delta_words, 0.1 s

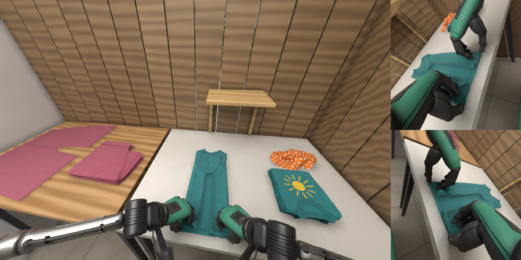R 94 523 183, -3 100 2, -51 -3 86, 22, tips 15 29 124, 21 65 126, 4 65 126, -13 66 121, -28 68 109. L -49 523 206, 3 100 2, -76 3 -65, 22, tips 15 -28 125, 21 -65 126, 4 -65 125, -13 -66 122, -28 -68 109. Base. Camera 1342, -1 54 84, 100 2 0

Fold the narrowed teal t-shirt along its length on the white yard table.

R down 4 near 1 open 1t500500500i500499500m500500500r500499500l500500500 L left 1 down 5t500500500m500500500r500500500l500500500
